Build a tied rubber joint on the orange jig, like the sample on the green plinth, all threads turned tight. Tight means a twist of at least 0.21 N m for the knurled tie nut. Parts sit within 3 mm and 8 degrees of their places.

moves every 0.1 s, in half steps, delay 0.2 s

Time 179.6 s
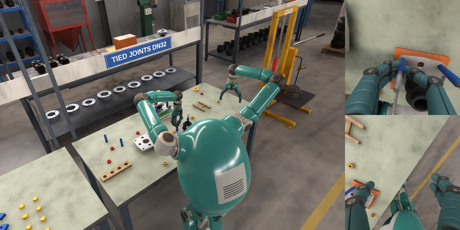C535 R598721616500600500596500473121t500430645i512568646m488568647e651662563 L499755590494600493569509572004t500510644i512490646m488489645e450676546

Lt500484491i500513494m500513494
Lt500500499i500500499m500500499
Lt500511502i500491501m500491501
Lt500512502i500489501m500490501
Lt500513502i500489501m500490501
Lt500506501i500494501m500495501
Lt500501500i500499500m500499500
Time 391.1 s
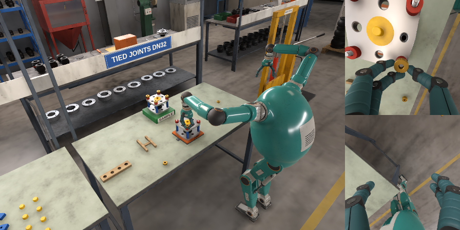C535 R690721710500600500600500498121t500430645i512568646m488568647e754664673 L517743566499600500576501434013t500518644i512475647m488499641e554678501

Lt500507501i500499499m500474505
L503498510t500505501i500502499m500470506
Li500503500m500474505
L501500502500496500500t500501501m500492502
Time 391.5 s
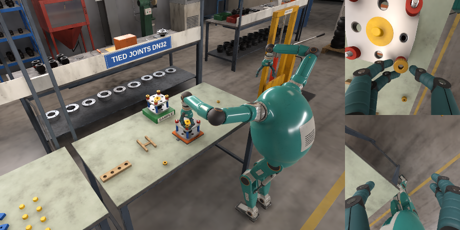C535 R690721710500600500600500498121t500430645i512568646m488568647e754664673 L517742567500600500575500434029t500524645i512473647m488482644e553678502

L500500500500466500500m500504500
L500500500500432500500m500509499
L501500502500418500500
L501500502500422500500
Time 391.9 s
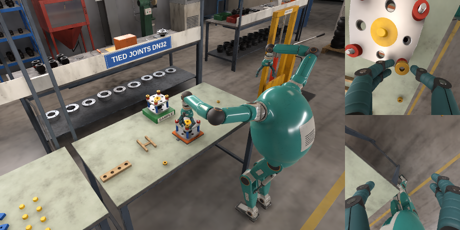C535 R690721710500600500600500498121t500430645i512568646m488568647e755664673 L518742568500600500585500448036t500526645i512475647m488470647e553678502

L500500500502450499500
hold
hold
L502500499500500500500t500496500i500505500m500503500
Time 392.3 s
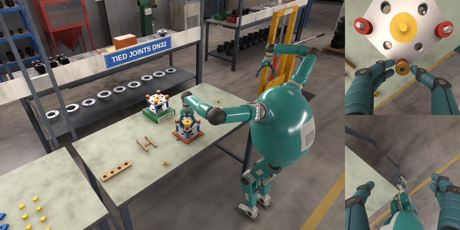C535 R690721710500600500600500498121t500430645i512568646m488568647e754664673 L518742568500600500600500491033t500526646i512475647m488475646e553678502

Lt500490500i500511500m500511500
L500500500t500491497i500507498m500506499
Lt500499500i500503500m500502500
Li500500499m500504500
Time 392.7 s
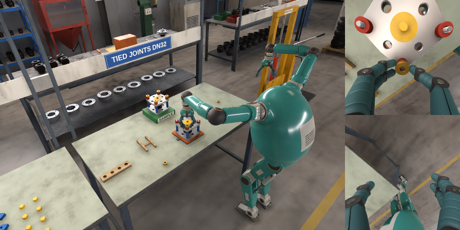C535 R690721710500600500600500498121t500430645i512568646m488568647e754664673 L518742568500600500600500491024t500521646i512480647m488480646e553678502

Lt500485495i500512496m500509497
Lt500472487i500522491m500520492
Lt500464480i500529487m500524488
Lm500523489
hold
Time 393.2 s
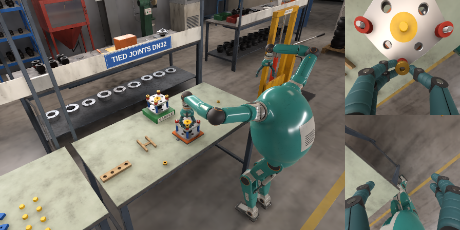C535 R690721710500600500600500498121t500430645i512568646m488568647e754664673 L518742568500600500600500491019t500519645i512482646m488485645e553678502

hold
L498498501500508500500
L498498501500516500500
L498498501500518500500
L498498501500518500500
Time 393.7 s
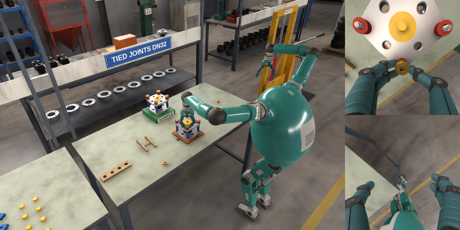C535 R690721710500600500600500498121t500430645i512568646m488568647e754664673 L518743567500600500599500487018t500519645i512482646m488486645e553678502

L498498501500520500500
L498500501500520500500
L499500503500520500500
L499498503500520500500m500520490
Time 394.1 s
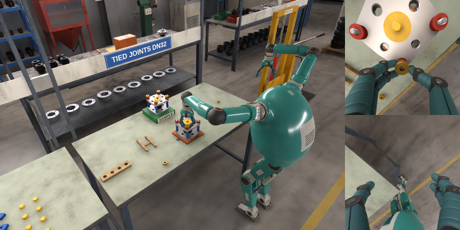C535 R690721710500600500600500498121t500430645i512568646m488568647e754664673 L518743567500600500597500474018t500519645i512481646m488487645e553678502

L499498503500522500500
L500500504500520500500
L502498503500514500500t500468482i500530486m500517492
hold
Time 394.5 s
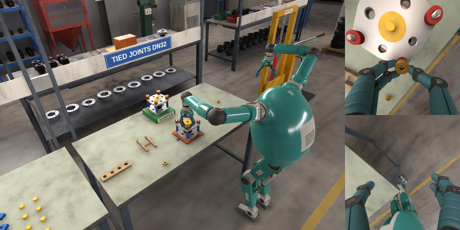C535 R690721710500600500600500498121t500430645i512568646m488568647e754664673 L517743567500600500592500461016t500518644i512481646m488489644e553678502

hold
L501500506500510500500
L501500506500518500500
L503498505500520500500
